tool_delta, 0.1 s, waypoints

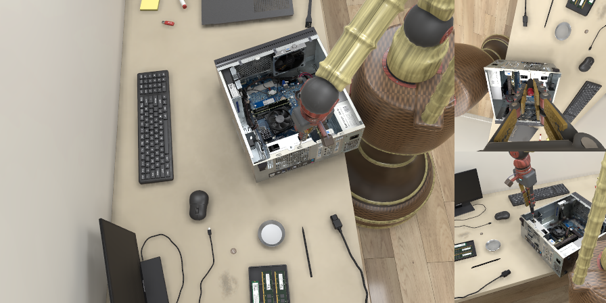R 80 1169 587, -6 98 19, -91 2 -41, 14. Camera 1541, -11 90 41, 99 12 0

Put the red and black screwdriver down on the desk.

R556497493503497515486
